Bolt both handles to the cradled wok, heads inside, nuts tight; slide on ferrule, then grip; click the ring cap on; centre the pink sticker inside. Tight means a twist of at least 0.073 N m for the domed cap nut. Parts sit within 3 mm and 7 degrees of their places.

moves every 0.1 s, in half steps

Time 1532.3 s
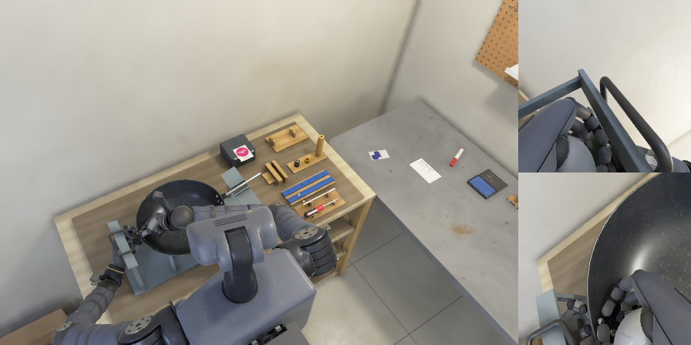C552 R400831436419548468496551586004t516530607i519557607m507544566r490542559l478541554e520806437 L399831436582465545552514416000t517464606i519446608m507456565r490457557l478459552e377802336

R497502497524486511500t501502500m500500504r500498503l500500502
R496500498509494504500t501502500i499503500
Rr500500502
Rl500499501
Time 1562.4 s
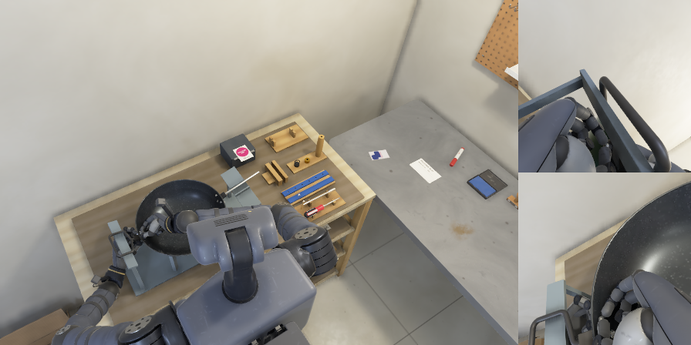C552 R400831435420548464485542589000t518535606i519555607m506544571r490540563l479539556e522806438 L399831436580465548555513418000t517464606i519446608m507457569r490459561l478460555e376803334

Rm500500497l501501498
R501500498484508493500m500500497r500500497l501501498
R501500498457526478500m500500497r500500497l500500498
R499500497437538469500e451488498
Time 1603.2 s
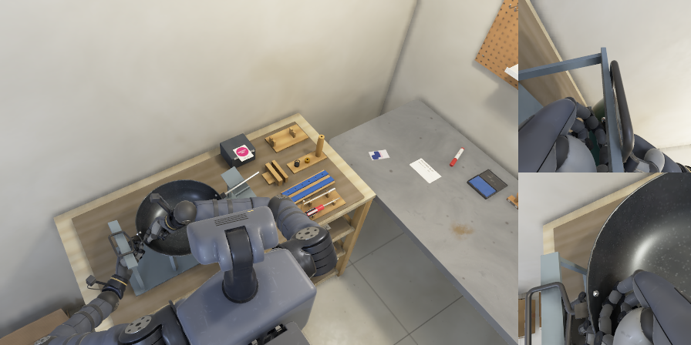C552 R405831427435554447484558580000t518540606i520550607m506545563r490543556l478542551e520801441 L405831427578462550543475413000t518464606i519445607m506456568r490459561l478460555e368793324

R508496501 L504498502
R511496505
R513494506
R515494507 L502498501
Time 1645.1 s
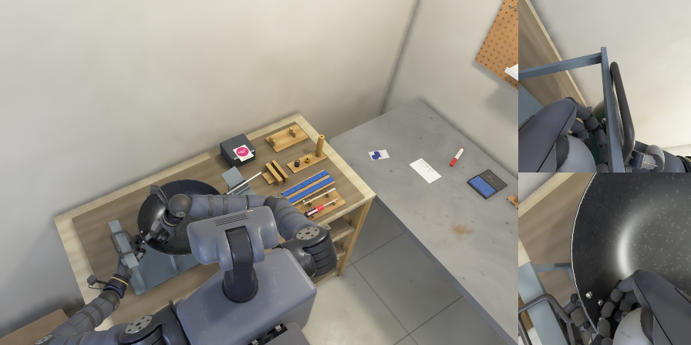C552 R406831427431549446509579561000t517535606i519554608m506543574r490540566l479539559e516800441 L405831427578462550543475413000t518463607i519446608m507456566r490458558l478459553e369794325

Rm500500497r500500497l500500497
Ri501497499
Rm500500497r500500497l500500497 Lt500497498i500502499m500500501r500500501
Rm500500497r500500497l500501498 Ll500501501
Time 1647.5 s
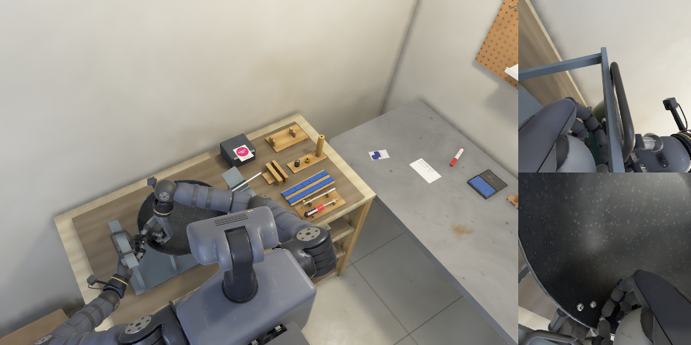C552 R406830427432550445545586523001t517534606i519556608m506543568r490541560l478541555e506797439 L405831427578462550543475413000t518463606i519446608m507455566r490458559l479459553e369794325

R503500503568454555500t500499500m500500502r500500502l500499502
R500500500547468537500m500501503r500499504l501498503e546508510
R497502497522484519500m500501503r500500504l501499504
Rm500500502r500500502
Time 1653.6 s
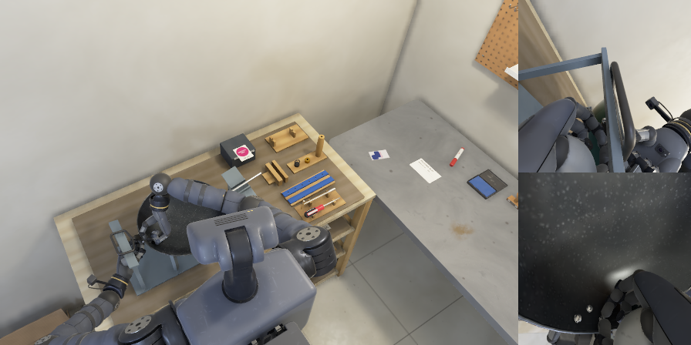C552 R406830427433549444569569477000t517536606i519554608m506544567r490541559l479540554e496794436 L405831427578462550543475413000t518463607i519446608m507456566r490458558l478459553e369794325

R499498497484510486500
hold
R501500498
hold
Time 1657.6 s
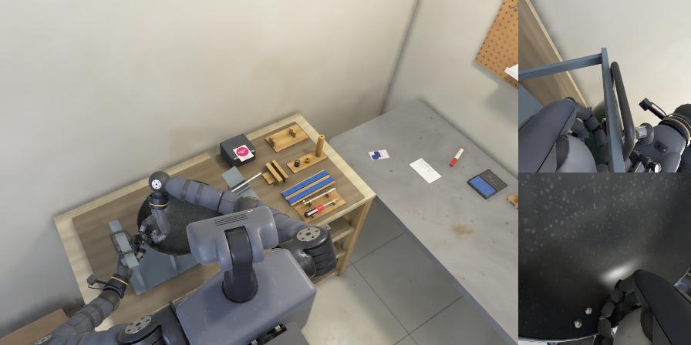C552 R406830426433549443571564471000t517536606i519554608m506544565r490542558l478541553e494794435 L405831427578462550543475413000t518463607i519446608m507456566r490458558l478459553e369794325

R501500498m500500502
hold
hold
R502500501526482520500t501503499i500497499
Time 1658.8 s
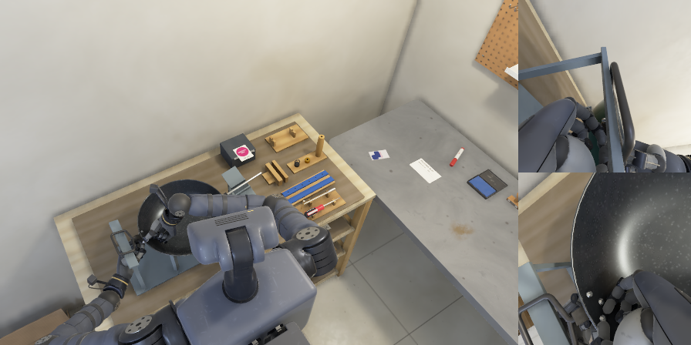C552 R406830427432549446509579560003t517533606i518560608m506543570r490542561l479540556e516799441 L405831427578462550543475413000t518463607i519446608m507456566r490458558l478459553e369794325

Rm500500502r500500502l500500502 Lr500500502
Rm500500502r500500502l500500502 Lm500500501
hold
Rt500504500i500496500r500498503
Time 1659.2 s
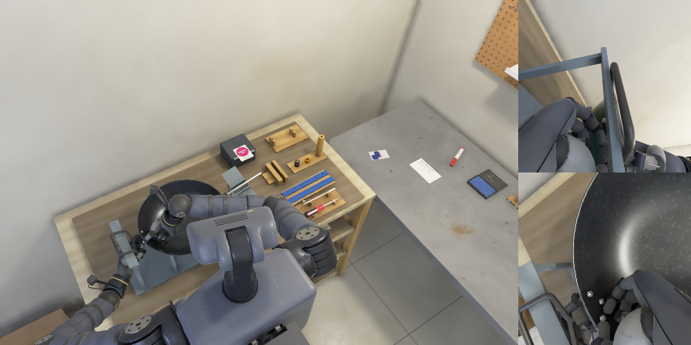C552 R406830427431549447509579561003t517534606i518560608m506543574r490542564l479539559e516800441 L405831427578462550543475413000t517463607i519446608m507456567r490458560l479460554e369794325

Ri500495500
hold
Rt500502500i500495500
Rt500497500i500495500
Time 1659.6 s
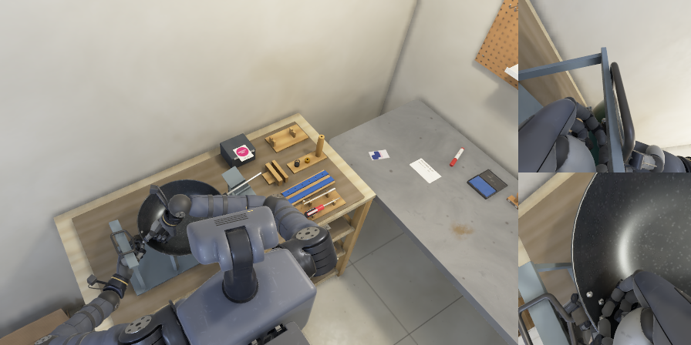C552 R406830427431549447509579561000t517537606i519555608m506543574r490540566l479540559e516800441 L405831427578462550543475413000t517463607i519446608m507456567r490458560l479460554e369794325

Rt500499499i500499499
R499498497495502496500t501502498i501498498m500500498r500501498l500500499 Lt501496498
R497498497469520477500m500500497r500500497l500500497 Lr500500499
R499498497444540455500t501503499i501496498m500500497r500500497 Lm500500499l500499499
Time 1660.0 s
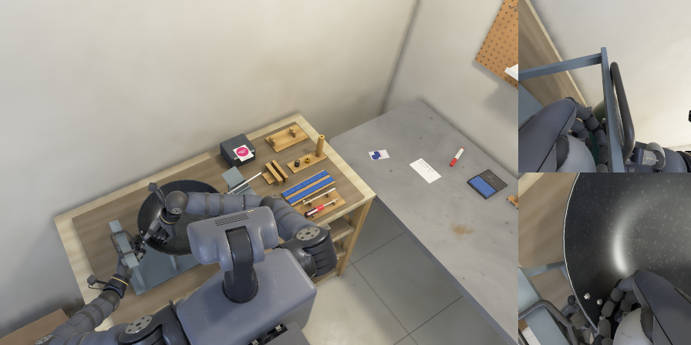C552 R406830427432549446525585546000t517536606i519555607m507543571r490540564l478540557e514799441 L405831427578462550543475413000t518463607i519446608m507456567r490458560l479460554e369794325

R499498497431548445500t501504498m500500497r500500497
R499496497427548443500t501504498i501495498m500500497r500500497l501501498 Lr500500499
R499496497425548442500t501503499i500497499m500500497r500500497l501501498
R499496497431546445500r500501498l500501498e438474481 Lt500497498
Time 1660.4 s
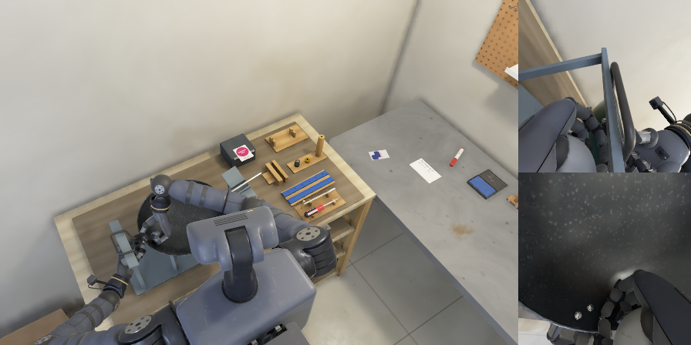C552 R406830426433549444566573484000t517536606i519554608m507543568r490540560l479540555e499796436 L405831427578462550543475413000t518463607i519446608m507456566r490458559l478459553e369794325

R499496497457528465500m500501499 Ll501500501
R499498497484510486500
Lt501496498
Ll500500499
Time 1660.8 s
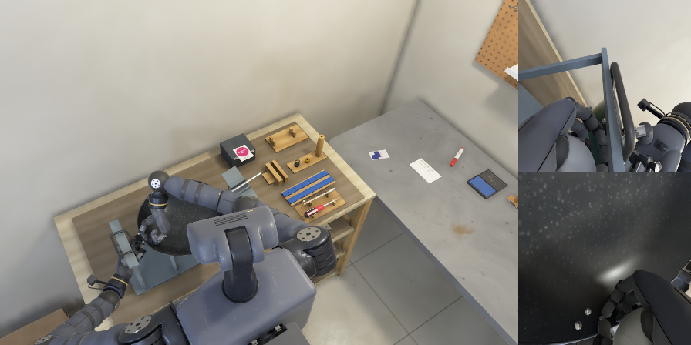C552 R406830426434549444572562469000t518536606i519554608m507544567r490541560l478541554e494793435 L405831427578462550543475413000t518463606i519446608m507456566r490458559l479459554e369794325

Lm500500499
R500500500505498504500t500502499
R502500501527482523500t500501500i500499500
R503500503550466540500t500499500i500501500
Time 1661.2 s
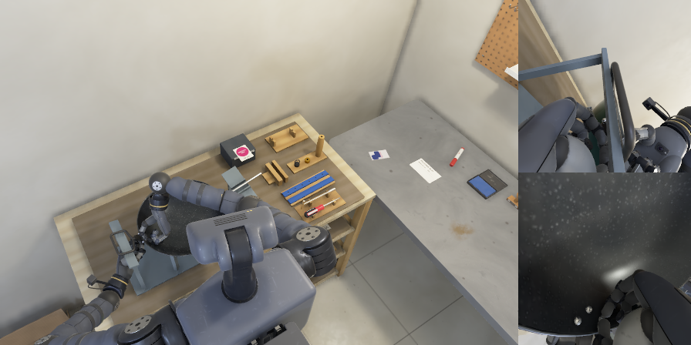C552 R406830426433549444566573485000t518536606i519554608m507544567r490541560l478541554e496794436 L405831427578462550543475413000t518463607i519446608m507456566r490458559l478459553e369794325

R503500503565456551500t500498500i500502500
R503500503571452556500t500496500i500504500
R504502502570452558500t500498500e572518521
R502502501566454554500i499504500m500500503r500500502l500500502
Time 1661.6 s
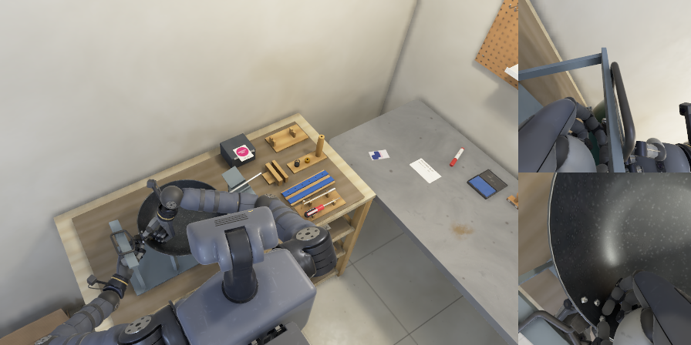C552 R406830427432550446526585545003t518533606i519558608m507544567r490541560l478541554e510798440 L405831427578462550543475413000t518463607i519446608m507456565r490458559l478459553e369794325

R501502498545468536500m500499505r500499504l501498503
R499500497522486519500m500499505r500499505l500499504
R498502499507496508500m500500502r500499503l500499503
Rm500500502r500500502
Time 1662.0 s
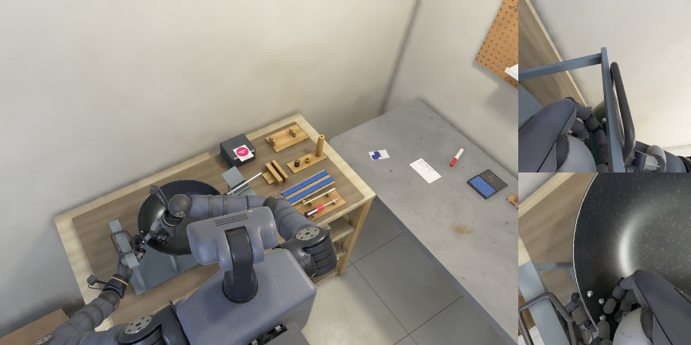C552 R406830427431549446509579561003t518534606i518560607m507543572r491540565l478539558e516800441 L405831427578462550543475413000t518463607i519446608m507456565r490458559l478459553e369794325

R498500499500500500500
hold
Rt500500501
hold
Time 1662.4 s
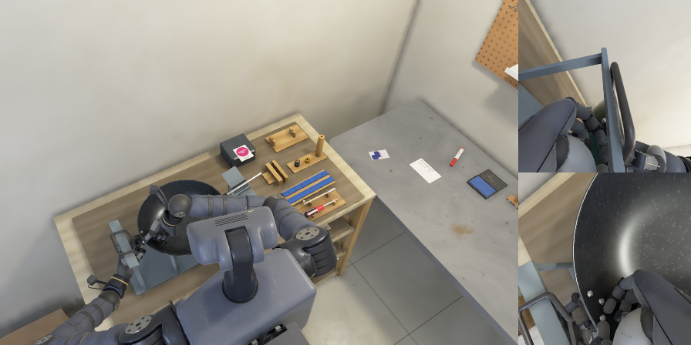C552 R406830427432549446509579561003t518534606i518560608m507543573r491540565l478539559e516800441 L405831427578462550543475413000t518463607i519446608m507456565r490458559l478459553e369794325

hold
Rt500499501
hold
hold
hold
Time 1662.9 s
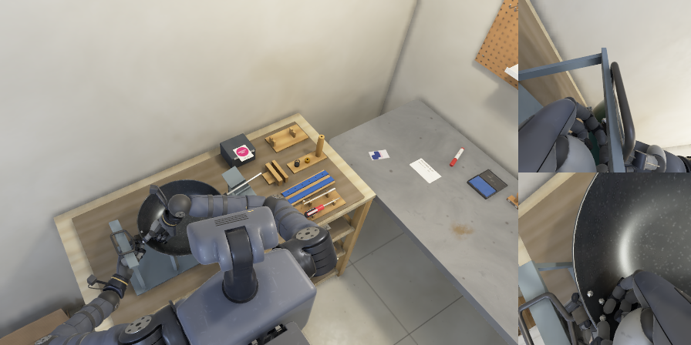C552 R406830427432549446509579561003t518534606i518561608m507543573r491540565l478539559e516800441 L405831427578462550543475413000t518463607i519446608m507456565r490458559l478459553e369794325

hold
hold
hold
hold
hold
Rt500498501
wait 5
Rt500504500i501495500m500500501l501500501
hold
hold
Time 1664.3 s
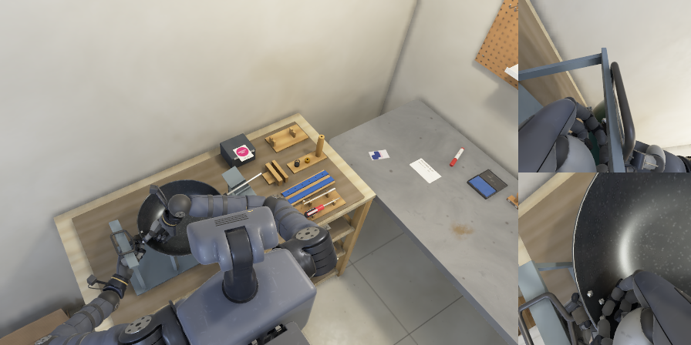C552 R406830427432549446509579561000t518536606i519557608m507543574r491540565l479539559e516800441 L405831427578462550543475413000t518463607i519446608m507456565r490458559l478459553e369794325

Rt500502500i500495500
Rt500499500i499500500
R500500500495504496500t500499499i500498499
R499500497469520475500t501502498i501497498m500500497r499501498l500500498
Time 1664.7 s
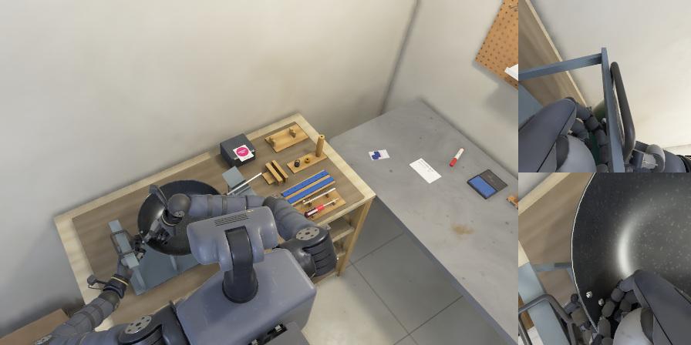C552 R406831427432550447514581557000t517536606i519555607m507543574r491540565l479539559e516800441 L405831427578462550543475413000t518463606i519446608m507456565r490458559l478459553e369794325

R499498497444540455500t501504497i501495497r500500497
R499496497431548445500m500500497l501500497e431478487
R499496497428548441500t501505498i501495498m500500497r500500497
R499496497425548442500t501504498m500500497r500500497l501500498
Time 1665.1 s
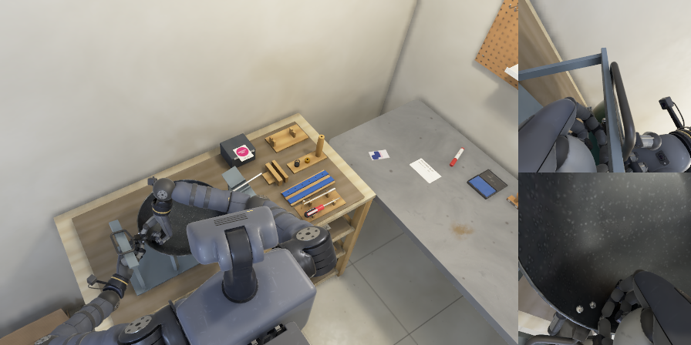C552 R406830427433550445559581501000t517536606i519555607m507543570r490540562l480539556e503796438 L405831428578462550543475413000t518463607i519446608m507456565r490458559l478459553e369794325

R500496496431546445500m500500497l500500498e442474483
R500496496457528465500m500500497r500500497l500500498
Rt500503499i500497499m500500497l500500498
R501498498498502499500
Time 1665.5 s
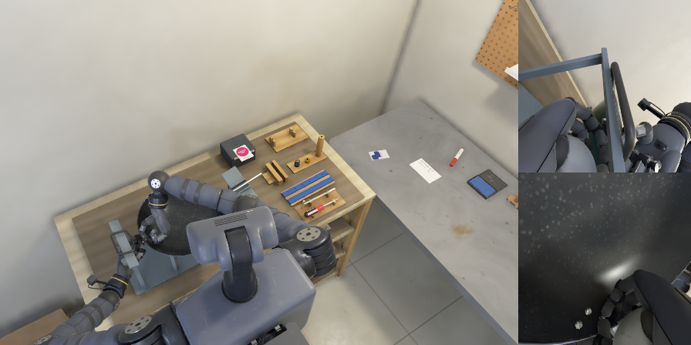C552 R406830426434549443572563470000t518536606i519555607m507543566r491540559l479539554e494792436 L405831427578462550543475413000t518463607i519446608m507456565r490458559l478459553e369794324

Rm500501499r499502500l500501499
hold
R498500499505496504500t500502499m500500501r500501500l500501500
R500500500526482520500t500501500i500499500r500499500l500499500
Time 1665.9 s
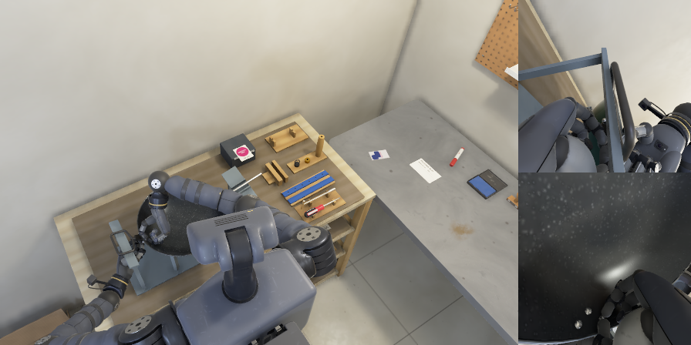C552 R406830426434549444571566474000t518536606i519555608m507544566r490541559l479540553e495793436 L405831427578462550543475413000t518463606i519446608m507456565r490458559l478459553e369794324

R502500501550466540500t500499500i500501500m500499500
R504500502564456553500t500497500i500502500r500499500e561514525
R505500504571452556500t500496501i500504500
R505502504573452557500t500498500
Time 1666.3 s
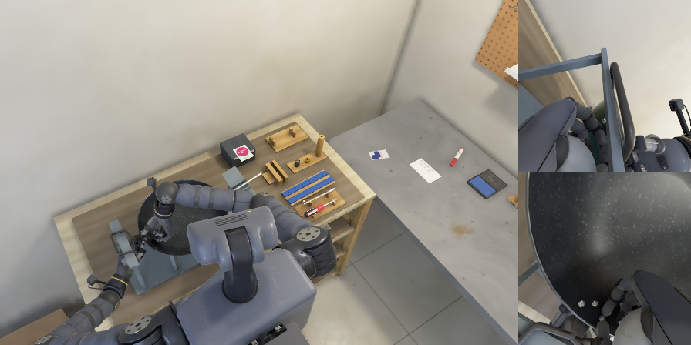C552 R406830427433550446539587532002t518533607i519558608m507543566r490540559l478539553e506795440 L405831427578462550543475413000t518463607i519446608m507456565r490458559l478459553e369794325

R502502501566454554500i500503500m500500503r500500502l501500502
R499502497544468538500m500500505r500500504l501500503
R497502497522484519500i499502500m500500506r500500504l500499503
R498500499508496506500i499501500m499501505r500500504l500500502
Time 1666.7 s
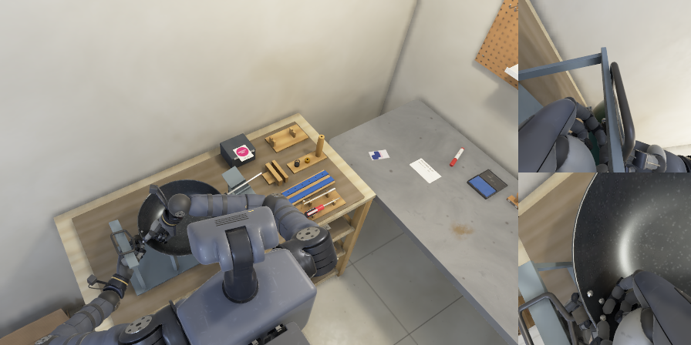C552 R406830427432550446509579561002t518534606i518560607m507543571r490540563l479539556e516799442 L405831427578462550543475413000t518463607i519446608m507456565r490458559l478459553e369794325

Rr500500502l500500502
Rr500500502
Rl500500502
R500502500500500500500t499504501i500496501m500500501r500500502l500500502
hold
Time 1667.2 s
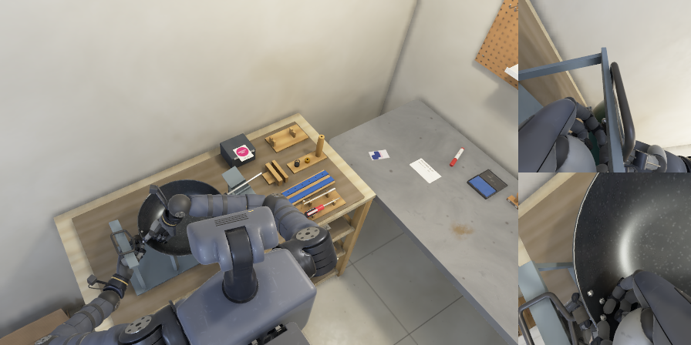C552 R406830427432550447509579561002t518534606i518560608m506544573r490540565l478539559e516799442 L405831427578462550543475413000t518463607i519446608m507456565r490458559l478459553e369794325

R498502499t500504500i501495500
Ri501495500
Rt501497500i501495500
Rt501499499i500499499
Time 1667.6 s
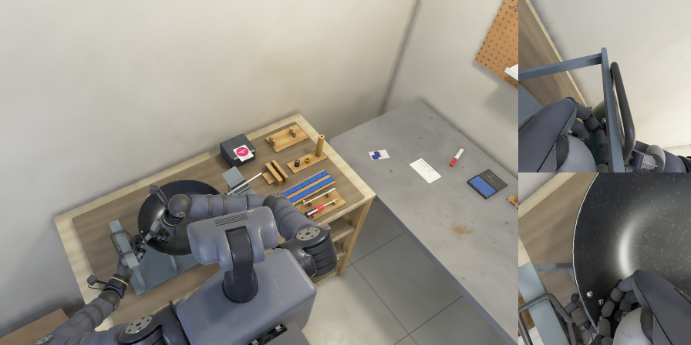C552 R406830427432550447509578561000t517536607i519555608m506543574r490540566l478539560e516799442 L405831427578462550543475413000t518463607i519446608m507456565r490458559l478459553e369794325

Rt500502498i500498498m500500499r500500498l501500498
Rt500505497i500496497m500500497r500500497
Ri501495497l501501497
Rt501506497i501494497m500500497r500500497
